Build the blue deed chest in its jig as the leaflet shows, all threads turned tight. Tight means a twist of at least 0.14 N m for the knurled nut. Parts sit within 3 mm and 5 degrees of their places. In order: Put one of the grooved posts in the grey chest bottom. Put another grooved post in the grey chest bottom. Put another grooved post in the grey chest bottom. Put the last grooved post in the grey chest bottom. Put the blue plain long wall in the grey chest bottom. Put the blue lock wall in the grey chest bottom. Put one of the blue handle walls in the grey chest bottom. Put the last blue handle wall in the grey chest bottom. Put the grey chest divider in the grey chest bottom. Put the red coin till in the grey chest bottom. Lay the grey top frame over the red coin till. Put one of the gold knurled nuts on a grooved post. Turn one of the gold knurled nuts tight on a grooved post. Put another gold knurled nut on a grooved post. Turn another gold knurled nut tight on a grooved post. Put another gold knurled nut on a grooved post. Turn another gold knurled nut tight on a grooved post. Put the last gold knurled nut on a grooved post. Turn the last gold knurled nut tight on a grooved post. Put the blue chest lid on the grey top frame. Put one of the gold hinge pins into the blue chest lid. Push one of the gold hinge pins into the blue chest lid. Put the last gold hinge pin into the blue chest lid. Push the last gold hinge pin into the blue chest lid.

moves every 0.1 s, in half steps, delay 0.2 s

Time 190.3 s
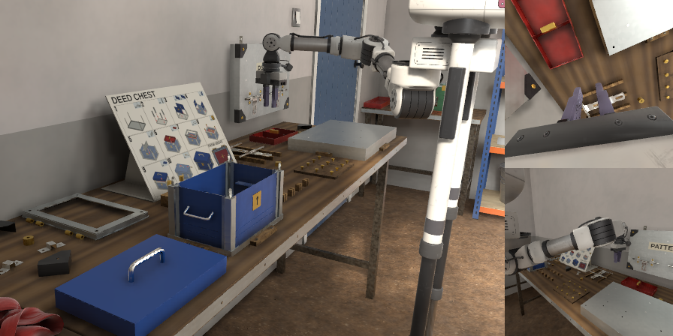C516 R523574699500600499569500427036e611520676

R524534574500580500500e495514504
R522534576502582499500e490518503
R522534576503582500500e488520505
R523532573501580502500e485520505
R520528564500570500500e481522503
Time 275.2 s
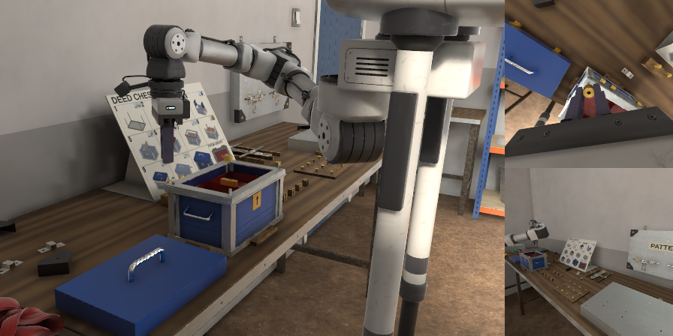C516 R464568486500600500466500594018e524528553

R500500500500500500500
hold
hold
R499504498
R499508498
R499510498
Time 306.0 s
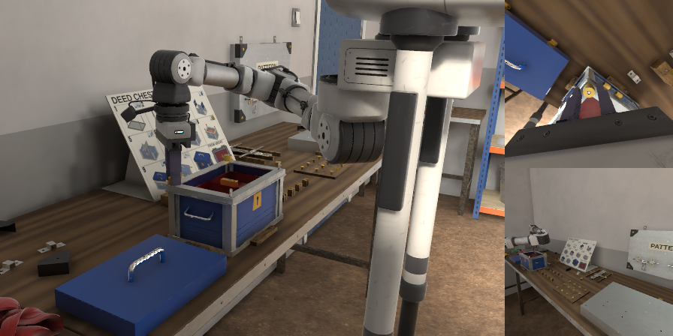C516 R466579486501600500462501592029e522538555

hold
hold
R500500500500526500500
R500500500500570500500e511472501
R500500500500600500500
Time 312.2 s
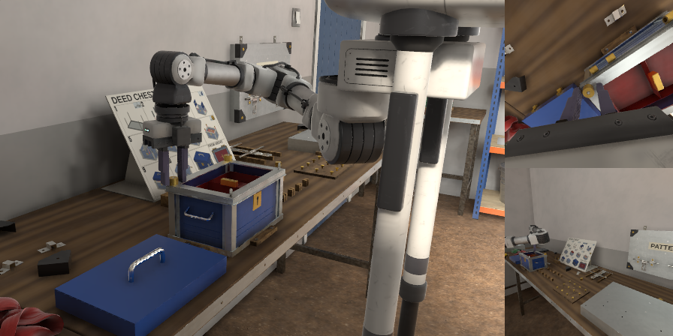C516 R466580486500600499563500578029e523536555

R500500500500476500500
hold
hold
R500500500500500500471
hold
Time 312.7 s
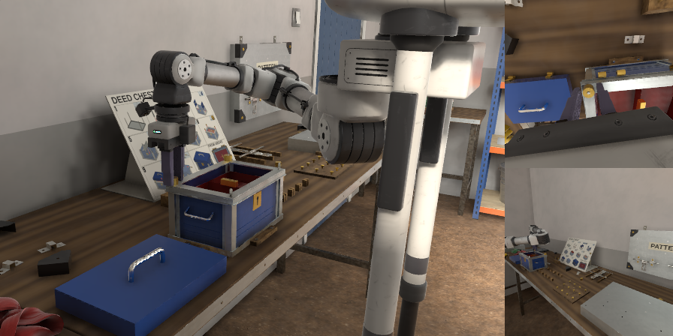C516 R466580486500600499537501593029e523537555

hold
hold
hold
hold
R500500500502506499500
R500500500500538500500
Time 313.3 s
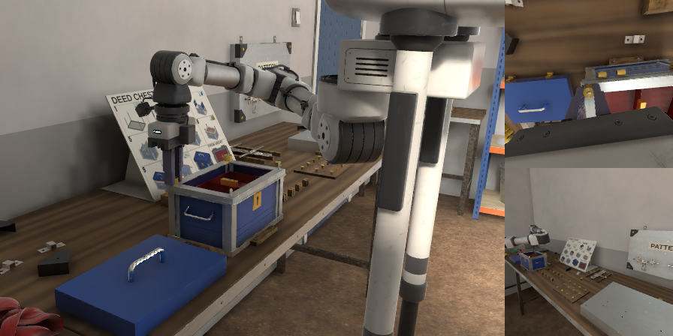C516 R466580486500600499537501593018e523538555

R500500500500572500500e507476499
R500500500500586500500
R500500500500588500500e510464497
R500500500500590500500
R500500500499590498500e510468497
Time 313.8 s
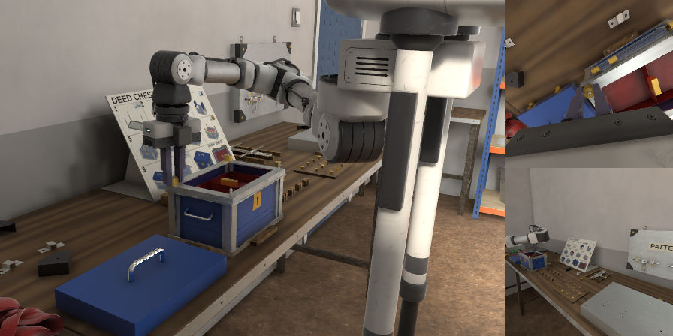C516 R466580486500600500583500555018e524531554

R501500502499590498500
R501500502500586500500e510466494
R500500500500570500500
R500500500500552500500
R501500502500542500500e507482496
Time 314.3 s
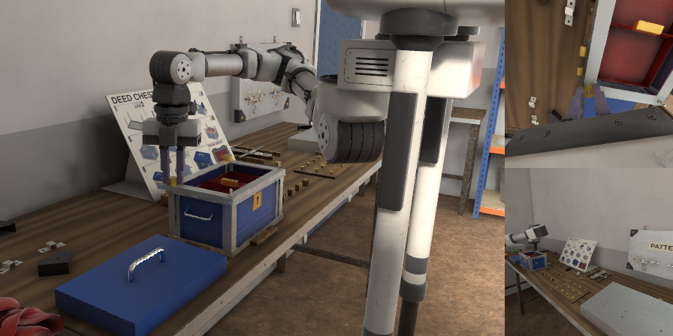C516 R466580486500600500598500480018e527523553

R501500502500540500500
R501500502500540500500
R501500502500542500500
R501500502500542500500
R501500502500542500500e498512504
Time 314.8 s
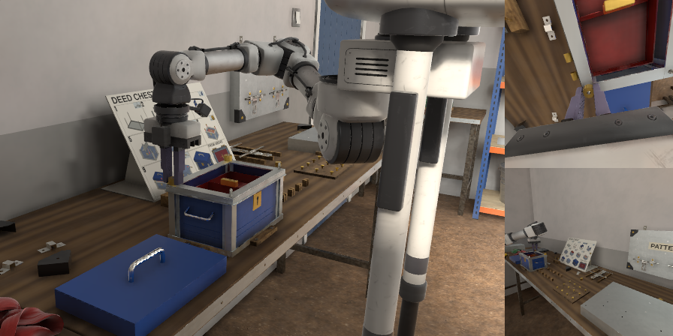C516 R466580486500600500583500444018e528519552

R501500502500542500500
R500500500500540500500
R500500500500498500500
hold
hold
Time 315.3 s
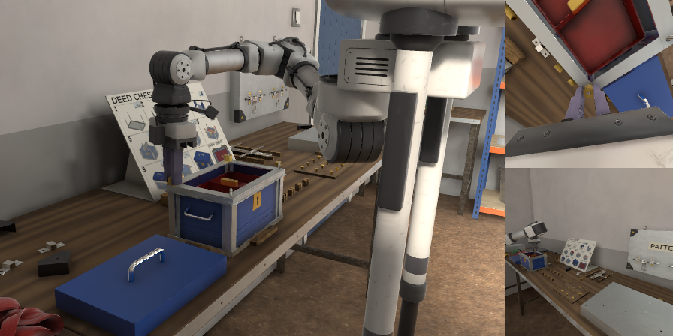C516 R466580486500600500565500424018e528520552

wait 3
R500500500500500500500
R500500500500506500500
R500500500500512500500
hold
hold
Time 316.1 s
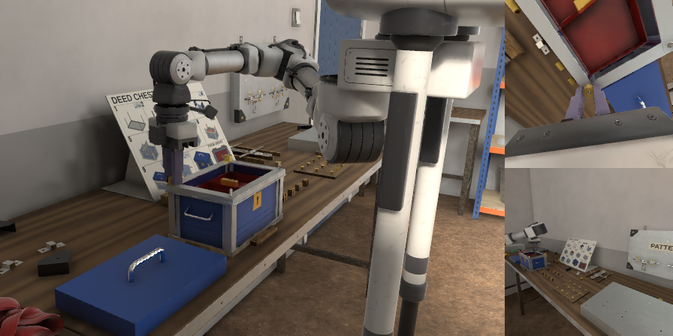C516 R466580486500600500566500425018e528521553

R500500500500502500518
hold
hold
hold
R500496500e503490497
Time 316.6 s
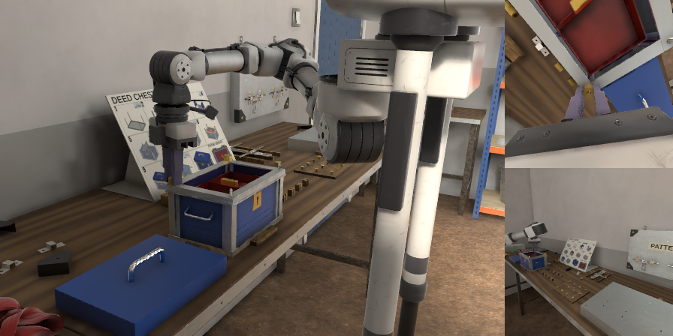C516 R466580486500600500564500423033e528520552

R500482500
R500464500
R500444500
R500434500
R500444500e506474492
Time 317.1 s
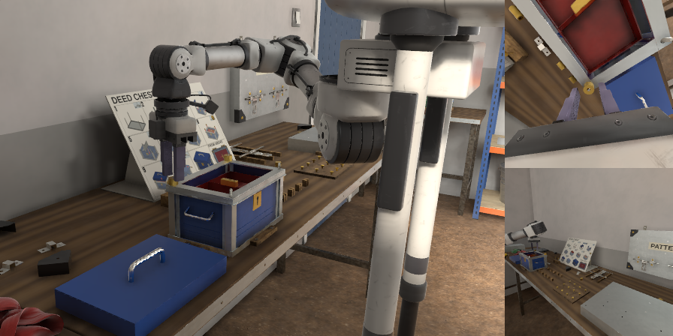C516 R466574486500600500564500423036e529517551

R500462500
R500480500
hold
hold
hold
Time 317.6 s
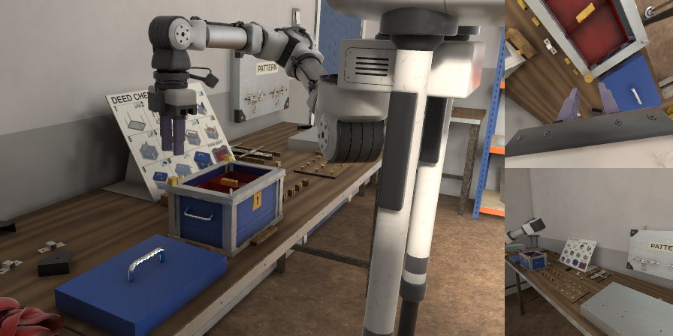C516 R466563486500600500564500423036e530513550

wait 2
B500499500
B500496500
B500493500
B500490500
B500488500
B500485500
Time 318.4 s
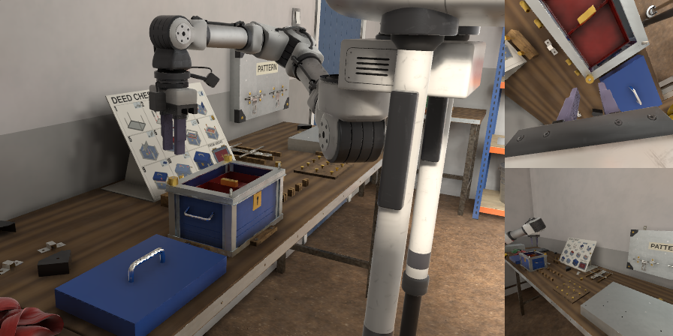C516 R467563488500600500564500423036e531513552

B500483500
B500480501
B500478501
B500475500
B500473500
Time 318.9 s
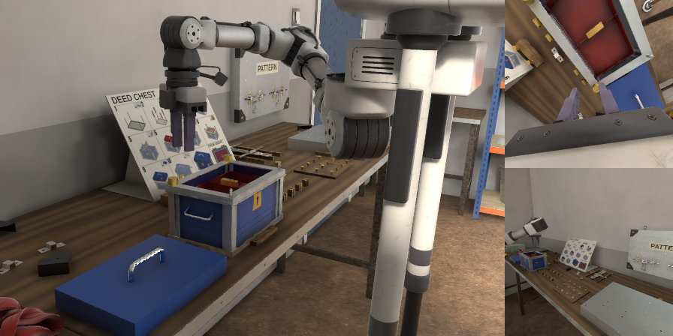C516 R471563495500600500564500423036e535513561

B500471500
B500469500
B501467500
B501465501
B500463501
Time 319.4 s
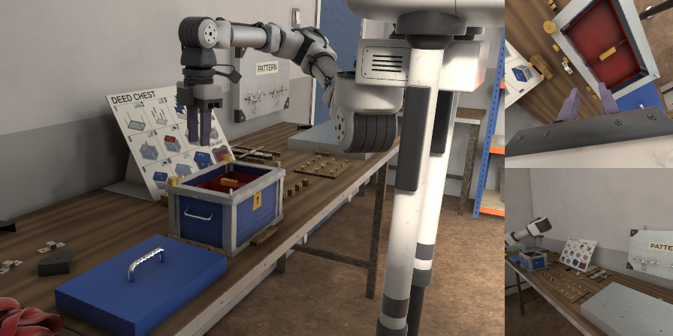C516 R479563509500600500564500423036e543513575

B500461501
B500460500
B500459500
B500458500
B500457501
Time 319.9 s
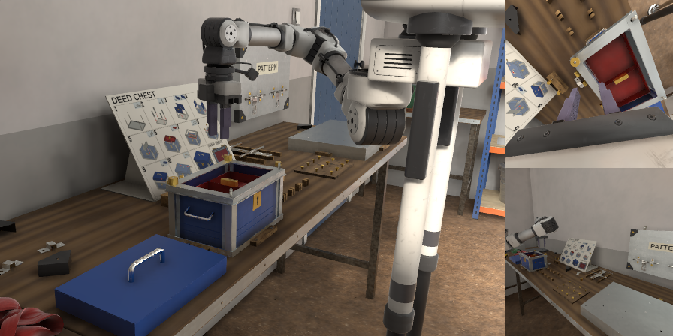C516 R489563527500600500564500423036e553513594

B500456501
B500455501
B501455500
B501454500
B500454500
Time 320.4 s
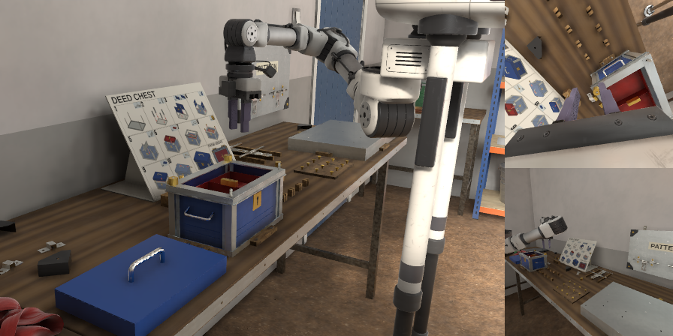C516 R500563548500600500564500423036e565513614

B500454501
B500455501
B500455501
B500455500
B500456500
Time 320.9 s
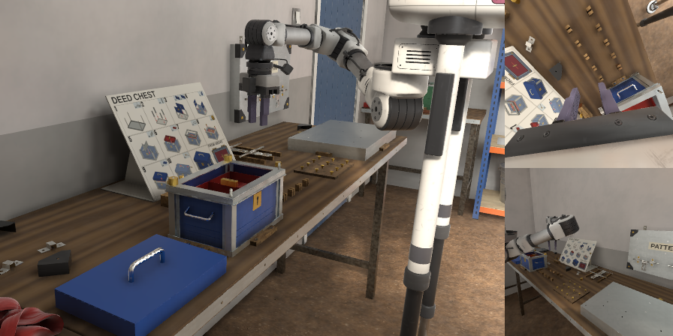C516 R512563569500600500564500424036e577513636

B500457501
B501458501
B501459500
B500460500
B500462501
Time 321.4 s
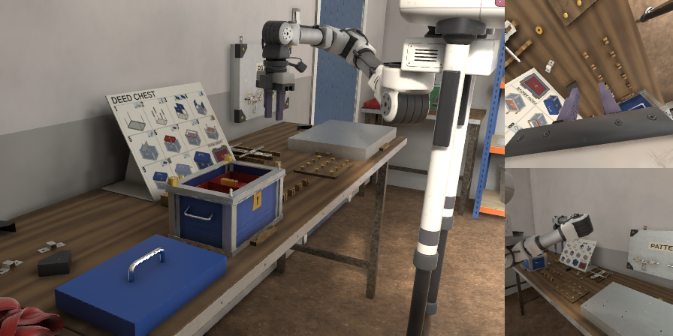C516 R523563590500600500565500424036e588513657

B500464501
B500465500
B500467500
B500469500
B500471501
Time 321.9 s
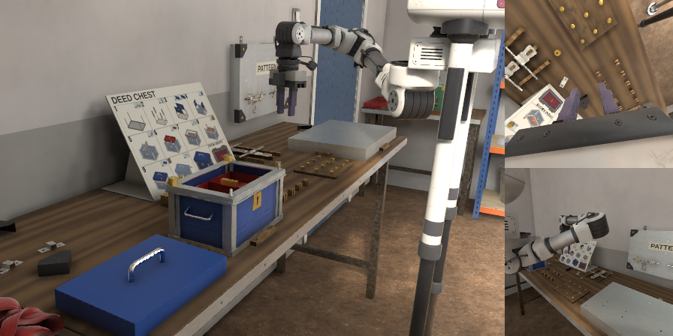C516 R533563607500600500565500424036e597513674

B500473501
B500476500
B500478500
B500480500
B500483500
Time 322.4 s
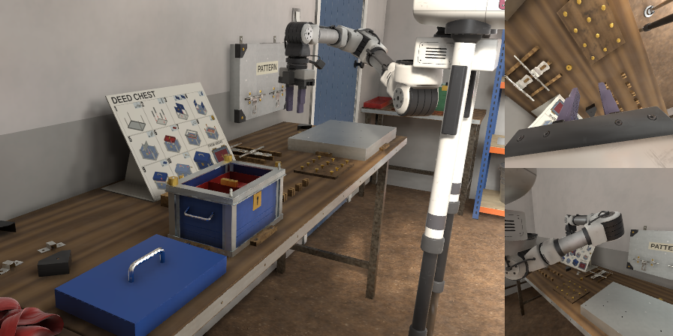C516 R540563620500600500565500424036e604513686

B500486500
B500488500
B500491500
B500494500
B500496500
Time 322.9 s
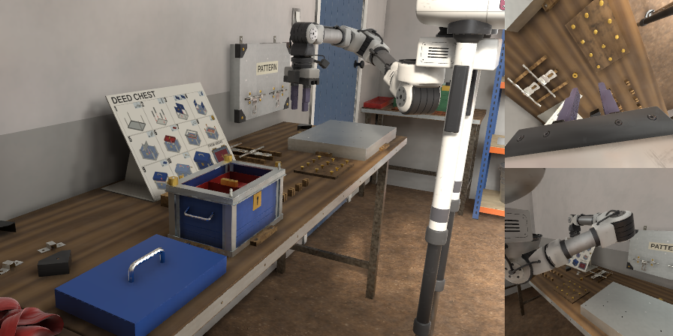C516 R544563627500600500565500424036e607513693

hold
hold
hold
R494512502500486500500
R490526506500470500500
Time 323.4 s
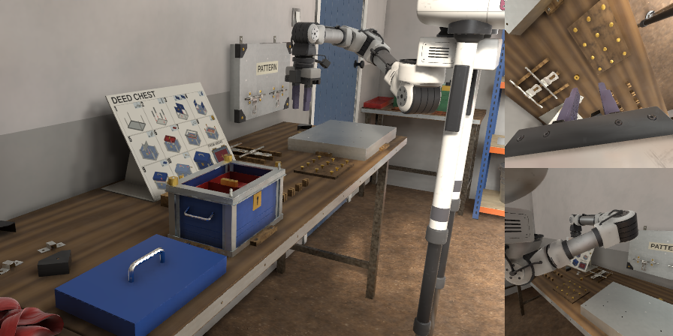C516 R545563628500600500565500424036e608513693

R481546511500448500500
R475560514500430500500e476558512
R470570515501420502500e478560511
R469572516501416502500e479562510
R469574516501412502500e480566507
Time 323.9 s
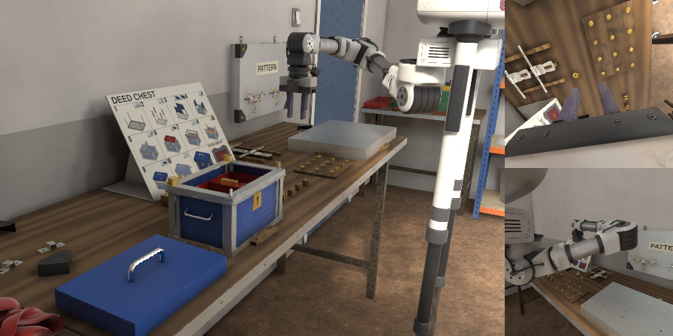C516 R540574631501600499591499459036e602526696

R470574517501414502500e481564503
R473566515500422500500e484550500
R476556512500434500500
R484540509501452502500
R490526506501468502500
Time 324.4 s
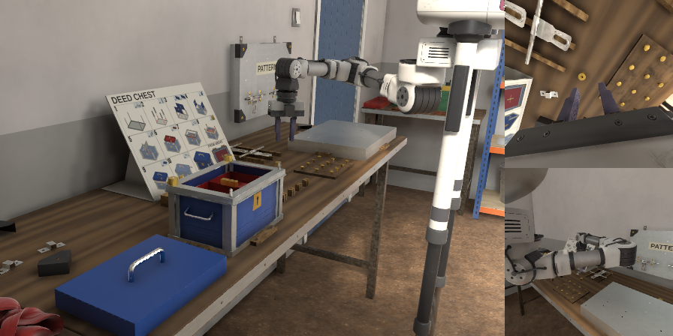C516 R532593635501600499594500534036e598541697

R495512504501484502500
hold
R500498500500500500500
hold
R499502498
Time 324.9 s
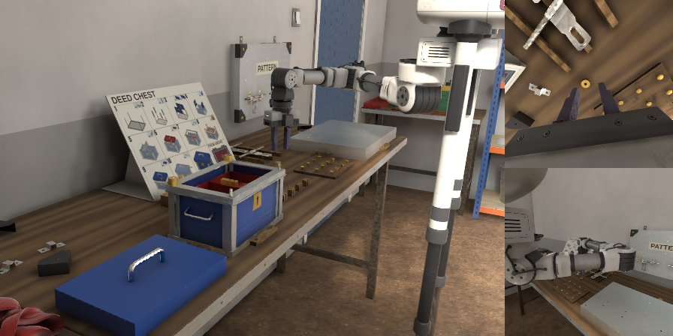C516 R530598636500600500585500552036e597544697

R496514493500502500500
R494530487499502498500
R494544490
R495550494e493522498
R499542496500502500500e494512500
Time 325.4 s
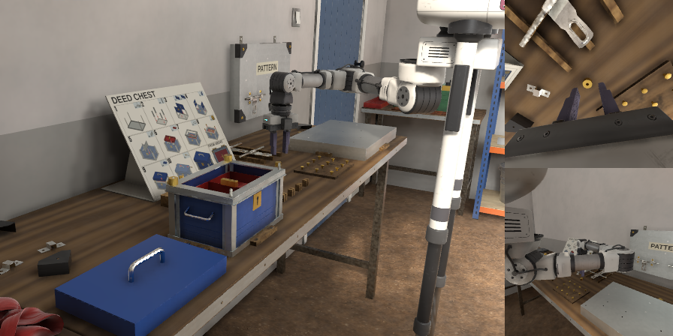C516 R529604634501600499586500551036e595547697

R500530497
R500516500
hold
hold
hold
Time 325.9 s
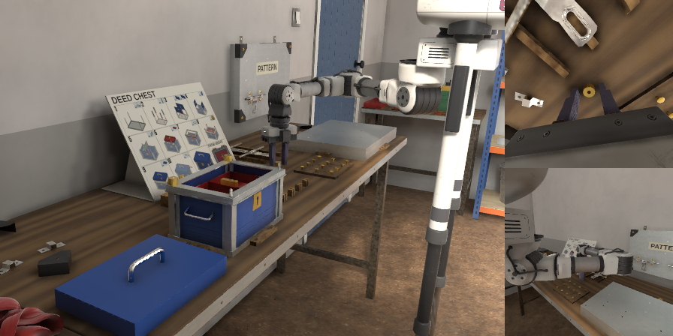C516 R529611634501600499586500551036e595550696

hold
R500500503
hold
hold
hold
R500500500500500500464
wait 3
